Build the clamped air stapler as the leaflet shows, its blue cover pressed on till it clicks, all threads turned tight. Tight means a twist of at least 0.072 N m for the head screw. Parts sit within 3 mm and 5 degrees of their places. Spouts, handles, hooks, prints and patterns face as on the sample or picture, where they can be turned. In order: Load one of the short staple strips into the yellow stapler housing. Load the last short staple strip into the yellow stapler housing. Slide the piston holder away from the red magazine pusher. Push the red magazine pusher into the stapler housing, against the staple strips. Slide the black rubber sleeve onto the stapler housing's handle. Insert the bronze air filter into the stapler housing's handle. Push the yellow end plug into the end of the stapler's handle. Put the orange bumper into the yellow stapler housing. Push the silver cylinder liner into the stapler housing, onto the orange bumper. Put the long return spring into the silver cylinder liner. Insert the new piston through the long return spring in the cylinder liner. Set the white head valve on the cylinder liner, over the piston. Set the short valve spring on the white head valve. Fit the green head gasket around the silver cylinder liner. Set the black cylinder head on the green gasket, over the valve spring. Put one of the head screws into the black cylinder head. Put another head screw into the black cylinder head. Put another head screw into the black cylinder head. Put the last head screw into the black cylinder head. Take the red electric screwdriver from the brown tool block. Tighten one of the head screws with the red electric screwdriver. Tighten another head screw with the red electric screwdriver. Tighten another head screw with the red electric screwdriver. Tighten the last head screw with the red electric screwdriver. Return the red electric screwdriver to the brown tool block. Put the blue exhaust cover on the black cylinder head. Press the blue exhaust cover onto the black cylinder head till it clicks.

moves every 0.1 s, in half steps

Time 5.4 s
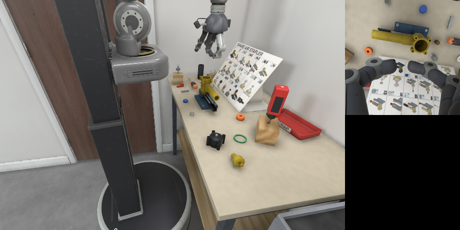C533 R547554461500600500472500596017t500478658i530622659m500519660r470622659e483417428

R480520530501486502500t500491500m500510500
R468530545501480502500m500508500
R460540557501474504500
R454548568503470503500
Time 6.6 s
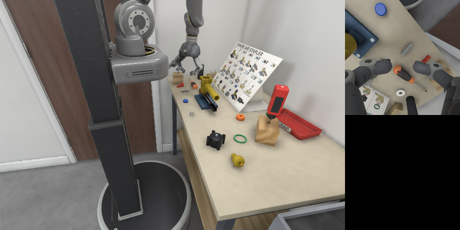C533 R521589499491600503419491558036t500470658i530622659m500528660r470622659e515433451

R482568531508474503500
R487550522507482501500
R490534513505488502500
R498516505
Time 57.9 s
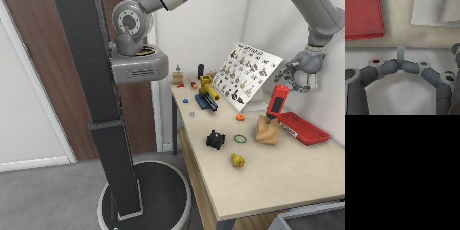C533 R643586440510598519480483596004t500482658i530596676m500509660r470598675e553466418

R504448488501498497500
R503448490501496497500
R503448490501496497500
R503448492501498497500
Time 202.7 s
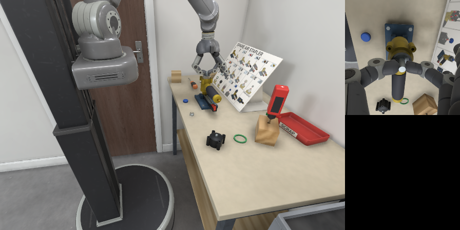C533 R546580476507600500598493517009t500482657i530599675m500514659r470595676e470443474

Rt500497500m500503500
Rt500496500m500503500
Rt500495500i500512492m500505500r500514492
Rt500497501i500515491r500520489
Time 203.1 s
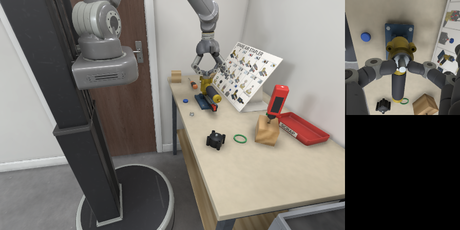C533 R546580476507600500598493517018t500478656i530604672m500519659r470601673e469443474

Ri500516490r500520488
Rt500500501i500514489r500517488
Ri500508493m500500501r500511491
hold
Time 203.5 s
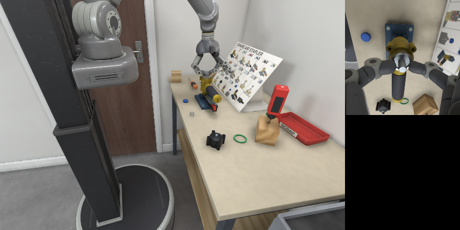C533 R546580476507600500598493517020t500477657i530617664m500521660r470622659e469443474

Ri500507494r500504497
hold
hold
R500484500i500505496
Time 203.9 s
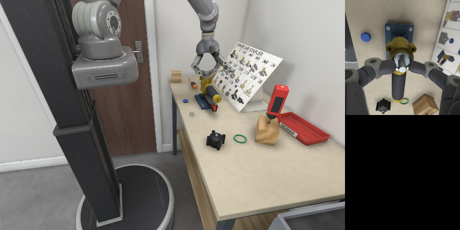C533 R546580476507600500598493517020t500477658i530622659m500520660r470625657e469443474

R500468500
R499460498
R500458500500498500500t500496501m500504500
R501458504498492501500t500488501m500513500
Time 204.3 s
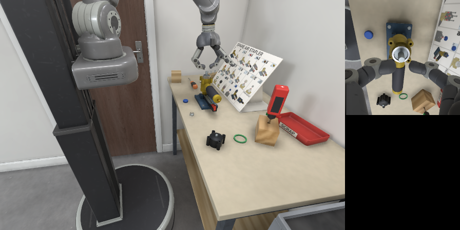C533 R546572476507600501598493517021t500477658i530625657m500521660r470625657e466439471

R502458510498486501500t500488500
R501476519499476503500t500491500
R504494526499466503500
R506508532499462503500
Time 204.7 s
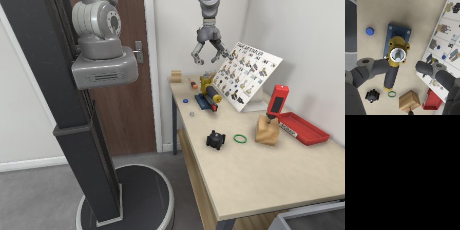C533 R546567481506600501592495538045t500465658i530625657m500533660r470625657e465437468

R506512536498462501500
R504516542500462500500e512514515
R505518545500462500500
R504522548501464502500
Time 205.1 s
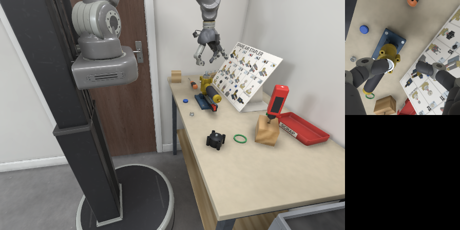C533 R547571491504600501577496563045t500465658i530625657m500533660r470625657e468440471

R506524552501464502500
R508526553500462500500
R507528555500462500500
R505530556501462502500
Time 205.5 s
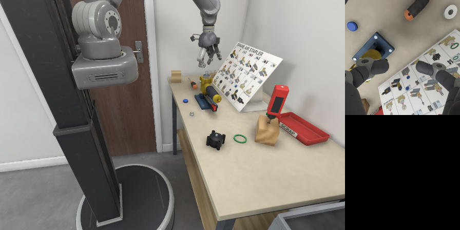C533 R548576501503600502559497581045t500465658i530625657m500533660r470625657e473445475

R506532558503462501500
R507534560502462499500
R507534562502464499500
R505534562502464499500
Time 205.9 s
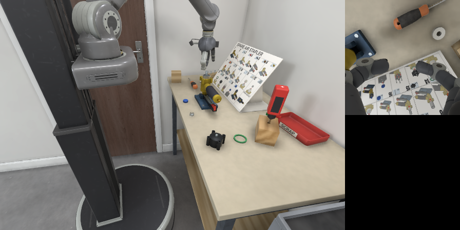C533 R550584516501600503530497595045t500465658i530625657m500533660r470625657e479452479

R507536562502462499500e520542524
R508536564503462501500
R507536566503462501500
R506538564502462499500
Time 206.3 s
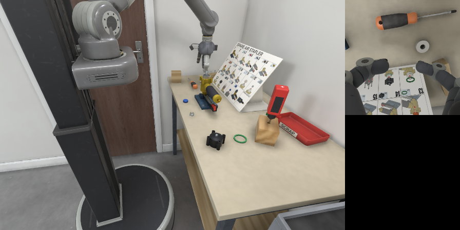C533 R551592530500600504500496600045t500465658i530625657m500533660r470625657e485463484

R508538564502464499500
R507534560504466499500
R507530551504470499500
R504522537502480499500
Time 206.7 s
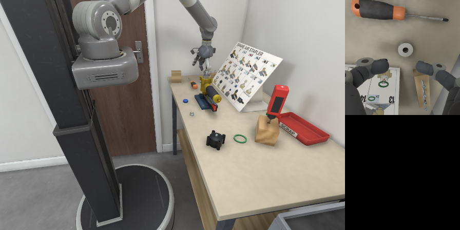C533 R553599542499600504478496597045t500465658i530625657m500533660r470625657e489474488

R503514525502486499500
R501506513
hold
hold
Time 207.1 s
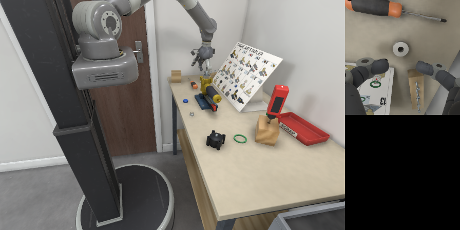C533 R553601545499600505472495596045t500465658i530625657m500533660r470625657e491477489

R500518500
R500536500
R500550500
R500550500e506534510
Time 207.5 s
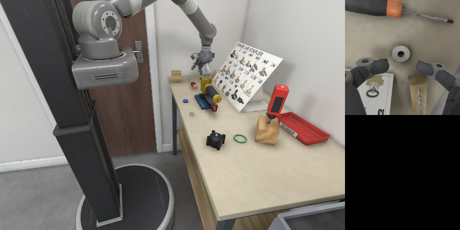C533 R553608545499600505472495596045t500465658i530625657m500533660r470625657e492481490

R497542499e504528509
R498530501e504520505
R500524500e505516502
R500522500e505514502
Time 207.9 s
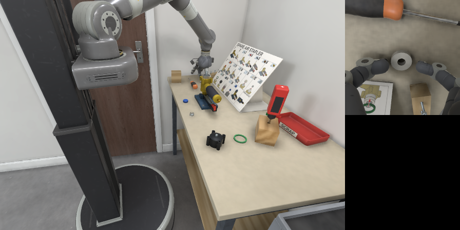C533 R553616545499600505472495596045t500465658i530625657m500533660r470625657e493487491

R500512500e503506501
Re500500500
hold
R500500500501500502500
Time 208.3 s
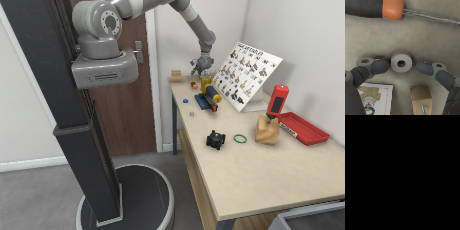C533 R553617545499600505472495596045t500465658i530625657m500533660r470625657e493488492

R500500500
R499500498500500500500
hold
hold
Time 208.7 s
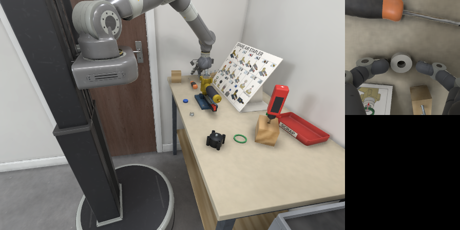C533 R553617545498600505472495596045t500465658i530625657m500533660r470625657e494488491

Rt500502500m500495500
Rt500503500
Rm500495500
Rt500506500m500495500
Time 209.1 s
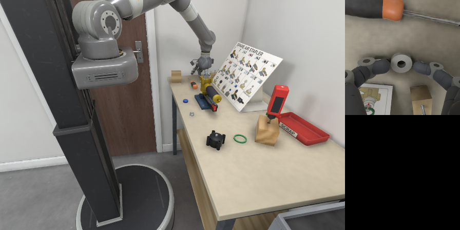C533 R553617545498600505472495596038t500467658i530625657m500528660r470625657e494488491

Rm500495500
Rt500505500m500495500
Rm500495500
Rt500500499i500499501m500497499
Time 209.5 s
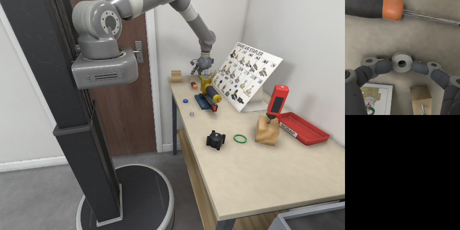C533 R553617545498600505472495596031t500471659i530625657m500525661r470625657e494488491

Rt500501498i500494505m500496497r500496503
Ri500493506r500493506
Rt500503499i500493506m500495498r500493506
Ri500492506r500492506
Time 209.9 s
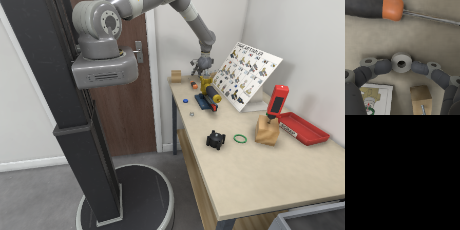C533 R553617545498600505472495596031t500470658i530618663m500525660r470618663e494488491

Ri500492506
R500498500
R500490500i500495503r500495503
R500478500r500494504
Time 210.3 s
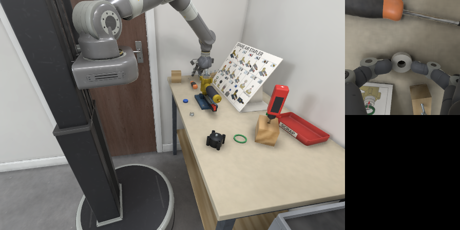C533 R553616545498600505472495596031t500470658i530610669m500524660r470611668e493487491

R500462500i500497502r500494504
R500450494500504500500i500496502
R497438477500514500500
R496428458498522501500e474432484
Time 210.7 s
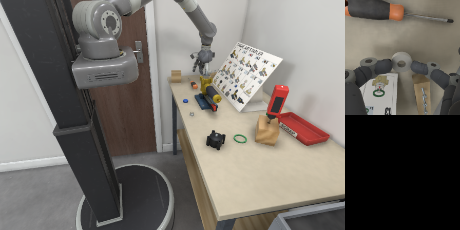C533 R552604542499600505479494598031t500470658i530605671m500524660r470606671e491478489

R494424442498528501500e470426480
R492428430498530501500e471422471
R492434421498530501500e474426467
R492440415497528503500e475432465
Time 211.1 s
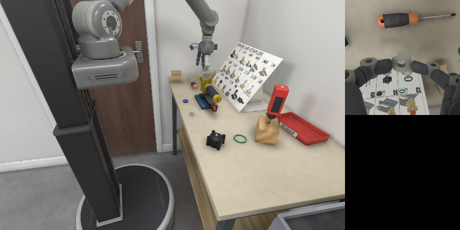C533 R551589526500600505501495600031t500470658i530605671m500524660r470606671e485461483

R489444414497528503500
R490448411496528501500
R490450409496528501500
R492452409496528501500
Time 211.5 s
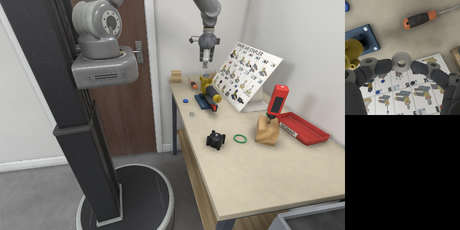C533 R548577507500600504522496597031t500470658i530605671m500524660r470606671e479447473

R493456406498530501500
R490460405498532501500
R490466405496532501500e473466465
R491476413496534501500e476474473
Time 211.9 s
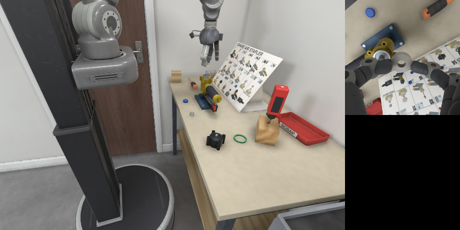C533 R546569486501600503545496589031t500470658i530605671m500524660r470606671e474437464

R492488432496532501500e486482482
R495500450498526501500e494490491
R497516471498516501500
R499524486
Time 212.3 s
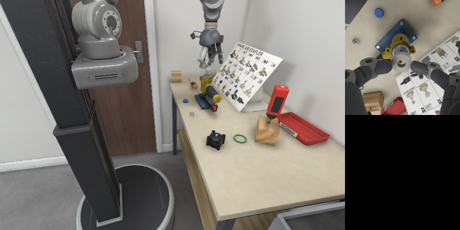C533 R545570476501600502559497580031t500470658i530605671m500524660r470606671e472434461

R501518497498502501500
R500506500
hold
hold
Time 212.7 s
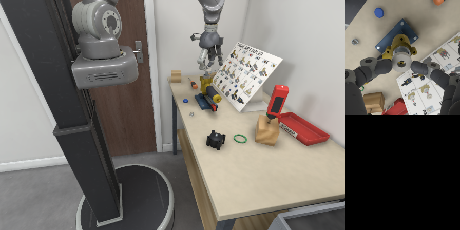C533 R545572476501600502560498580031t500470658i530605671m500524660r470606671e473435462

R500504500499500498500
R500508500
R499510498499500498500
R499512498
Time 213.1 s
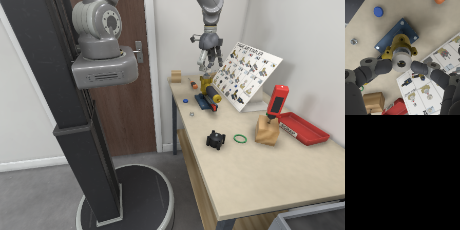C533 R545574476502600501560498580031t500470658i530605671m500524660r470606671e474436463

R498516501499500498500
R500520500
R499520498
R499518498
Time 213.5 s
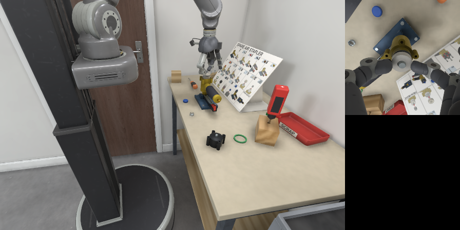C533 R545578476503600501560498580031t500471658i530605671m500524660r470606671e475438464

R499512498
hold
hold
Rt500502499m500496499r500499500
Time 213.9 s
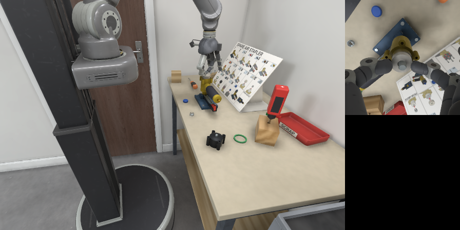C533 R545579476503600501560498580031t500471658i530605671m500524660r470606671e476438465

Rt500501500m500499500r500499500
Rt500499500m500501500r500501500
Rt500497500m500502500r500501500
Rt500496500m500504500
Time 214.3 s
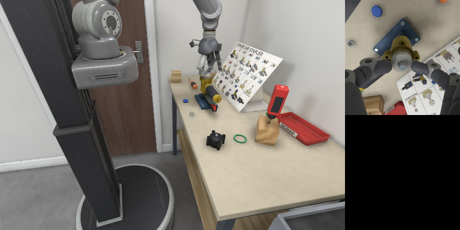C533 R545579476503600501560498580032t500470658i530605671m500525661r470607671e476438464

Ri500504498m500505500r500503498
Ri500511493r500510493
Ri500514491m500502499r500513491
Ri500513490r500513490
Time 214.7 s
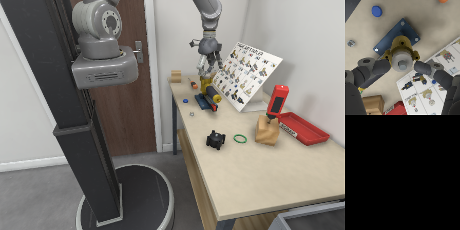C533 R545579476503600501560498580039t500467658i530615665m500530661r470615665e476438464

Rt500501500i500509493r500509493
Rt500501500i500504496r500505496
Ri500505496r500504496
Ri500504496
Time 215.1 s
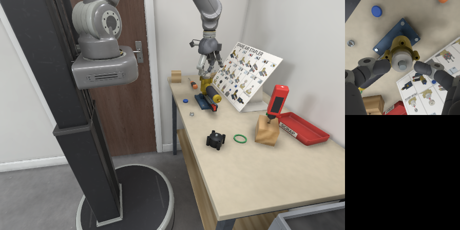C533 R545579476503600501560498580039t500468658i530622659m500530660r470622659e476438464

Ri500504496r500503497
Ri500502498r500505496
R500496500
R500484500r500503497
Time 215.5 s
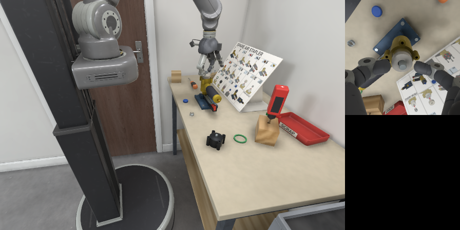C533 R545579476503600501560498580039t500468658i530625657m500530660r470624657e476438464

R500468500
R500458500
R500454500t500504500m500496500
R499446498500504500500t500502500i500499501m500498500r500498502
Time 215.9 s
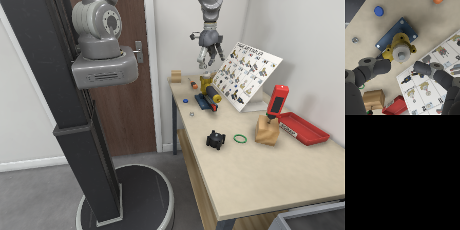C533 R545569476503600501560497580036t500469658i530625657m500528660r470625656e472434461

R498444494500512500500t500503499i500493506m500496499r500493506
R496466489500524500500t500499500i500499500m500499500r500499500e475490497
R493490488500534500500t500501499i500498502m500497499r500498502
R492504486498536501500t500502501i500504497m500498501r500504497
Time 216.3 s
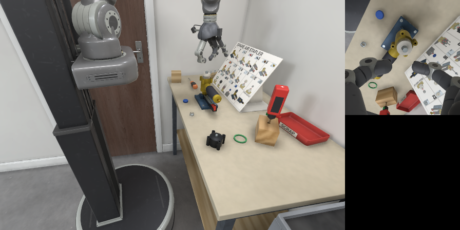C533 R544562474504600501575497566032t500470657i530623659m500526659r470623659e466431459

R492506480498536501500t500501500i500502499m500498500r500501499
R490510476500538500500t500502499i500497502m500497499r500497502
R488512475499538498500t500501500i500500499m500499500r500501499
R488514475499538498500t500502499i500498502m500497499r500497502
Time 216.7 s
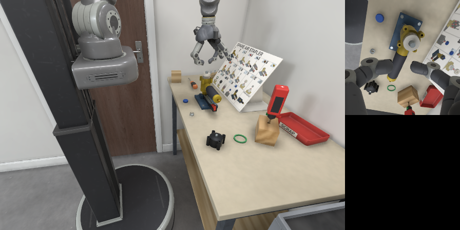C533 R542565469504600499591497542028t500472657i530622659m500524659r470623658e465431460

R487514473502538499500t500501501i500503497m500501501r500503498
R486516471502538499500m500502501
R486518469499536498500i500501499m500502501
R484520470499536498500i500505496
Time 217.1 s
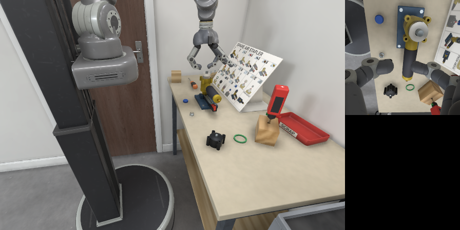C533 R539568462505600498599495514029t500473658i530621660m500525660r470624658e463432462

R484520472500538500500i500505496e495508515
R485522467500538500500r500501499e497510519
R485524467499536498500e500510515
R483524468501536497500e503508512
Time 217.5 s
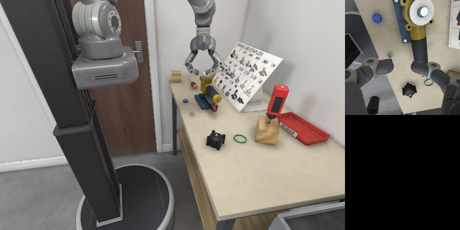C533 R535574455505600497599494485029t500473658i530624658m500525660r470623658e463434465

R483526468502538499500
R483528468500538500500r500502498
R485530467500536500500
R483532468501536497500
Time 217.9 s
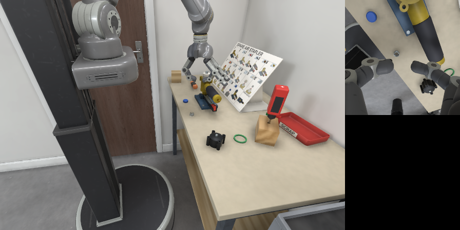C533 R532580448505600497590494457029t500473658i530624658m500525660r470623659e465436468

R483536468501538497500
R482538471502538499500
R483540472501536502500
R483544472501536502500
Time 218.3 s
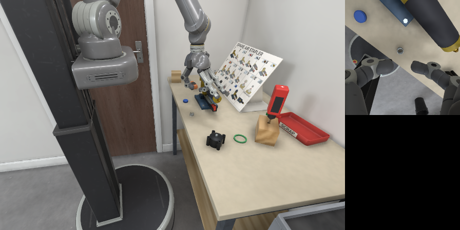C533 R528589442504600496574495433029t500473658i530623658m500525660r470623659e471440471

R483546474502536499500
R483546479502534499500e534530515
R484542483501530502500
R489532487501522502500
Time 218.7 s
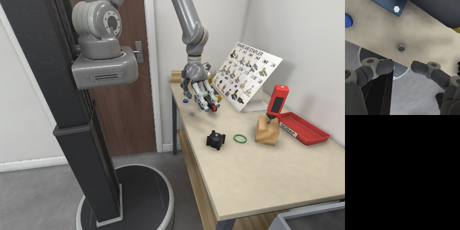C533 R524599437502600496555496417029t500473658i530623658m500525660r470623659e479447474

R494522491500514500500
hold
R499502498
hold
